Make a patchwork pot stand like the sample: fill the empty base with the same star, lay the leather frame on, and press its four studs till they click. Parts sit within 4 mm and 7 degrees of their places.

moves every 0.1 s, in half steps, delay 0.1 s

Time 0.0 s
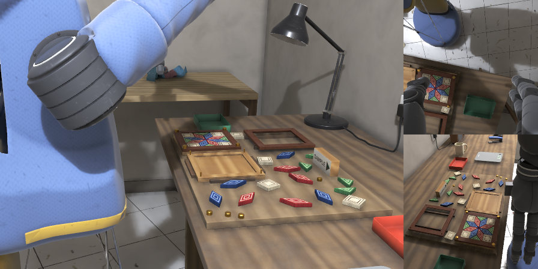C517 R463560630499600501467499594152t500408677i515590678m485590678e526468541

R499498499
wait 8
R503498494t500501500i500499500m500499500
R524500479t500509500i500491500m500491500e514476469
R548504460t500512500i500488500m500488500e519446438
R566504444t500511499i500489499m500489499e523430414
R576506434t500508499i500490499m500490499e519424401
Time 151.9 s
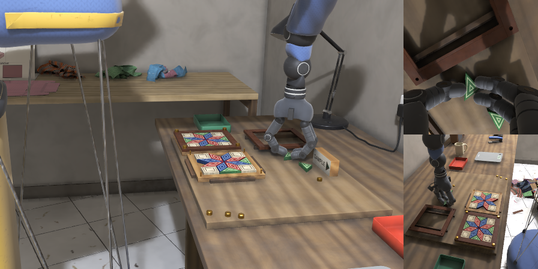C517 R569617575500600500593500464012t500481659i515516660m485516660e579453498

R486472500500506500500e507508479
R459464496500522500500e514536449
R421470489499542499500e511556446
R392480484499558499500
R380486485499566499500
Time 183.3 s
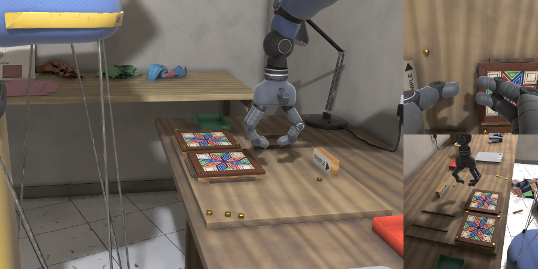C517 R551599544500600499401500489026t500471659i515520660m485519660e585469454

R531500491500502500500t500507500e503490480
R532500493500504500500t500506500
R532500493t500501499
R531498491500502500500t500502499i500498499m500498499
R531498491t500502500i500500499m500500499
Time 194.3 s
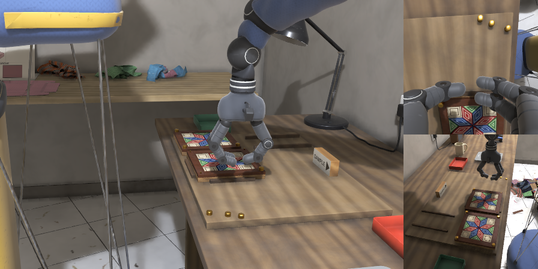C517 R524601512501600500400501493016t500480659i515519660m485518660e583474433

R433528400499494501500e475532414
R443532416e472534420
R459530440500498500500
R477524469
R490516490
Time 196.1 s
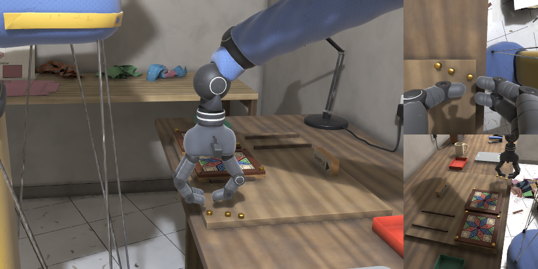C517 R507612486500600500401500488016t500480659i515519660m485518660e575486410

R501528499
R501528499
R499520499
R497510500
hold
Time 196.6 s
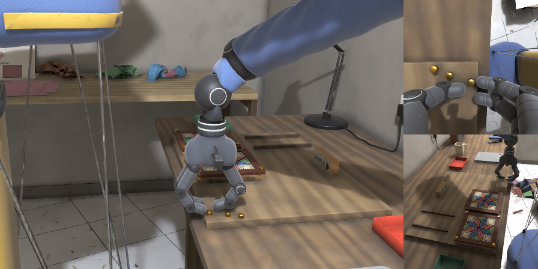C517 R508618485500600500401500488016t500480659i515519660m485518660e573489409

hold
hold
Rt500505500i500495500m500495500
hold
Rt500505500i500495500m500495500
Rt500504500i500495500m500495500
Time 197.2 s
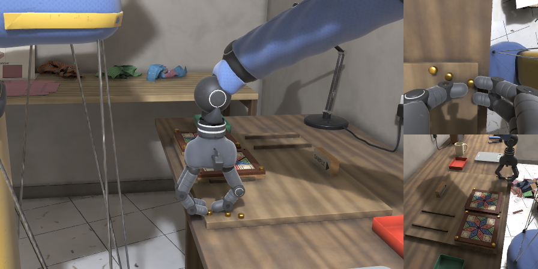C517 R508619485500600500401500488008t500484659i515515660m485514660e573489408

Rt500504500i500495500m500495500
Rt500499499i500499499m500495500
Rt500501498i500498498m500500499
Rt500503498i500497498m500500499
R497490506
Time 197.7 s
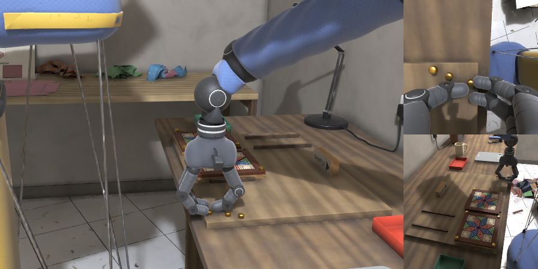C517 R508619485500600500401500488003t500485659i515513660m485509659e573489408

R496472510e511478514
R493462533i500496498m500499500e520478545
R489466568t500503498i500495498
R487474596497498500500
R485478612
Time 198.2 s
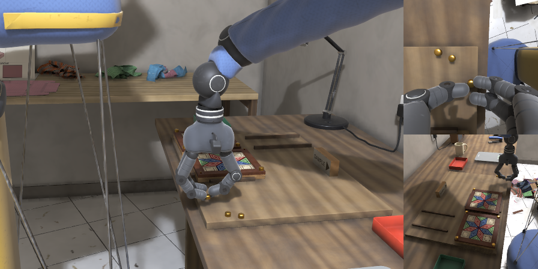C517 R506612496500600501401500488002t500486659i515513661m485508659e577487419

R483484615e511504634
R482488612e504502624
R484490599e499500606
R487494585
R491496564
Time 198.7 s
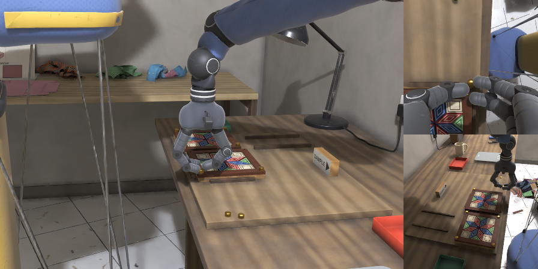C517 R503609525500600500401500488002t500486659i515513661m485508659e580488455

R493498538
R494500520
R496500510
R497500506
R497500506
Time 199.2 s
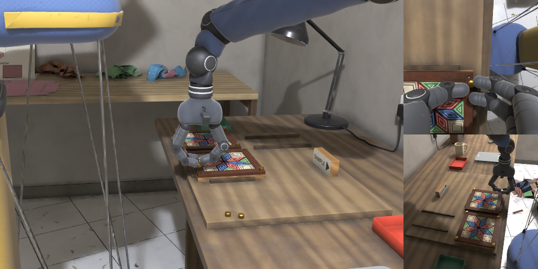C517 R502609532500600500401500488002t500486659i515513661m485508659e579489465

hold
hold
hold
R503506494
R507512487
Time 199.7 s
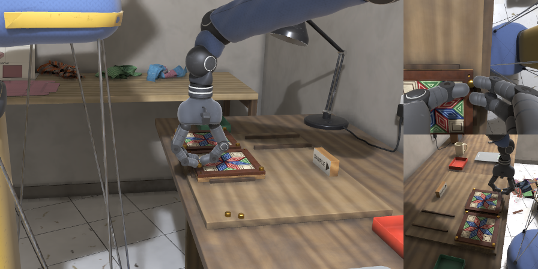C517 R502609533500600500401500488002t500486659i515513661m485508659e578489466

R504512490
R500510497
R499508501
R499506501
hold
